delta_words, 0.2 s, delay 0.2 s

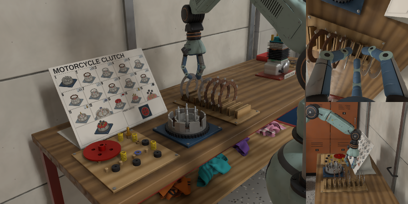R 160 345 1149, 2 99 -11, -47 11 88, 26, tips 0 -21 147, 18 10 147, -18 10 146. Base. Camera 1334, -2 37 93, 100 6 0

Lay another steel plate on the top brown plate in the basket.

R left 4 up 1 away 64 tipaway 12 ccw 12 tipright 7 open 1i499500500m500500500
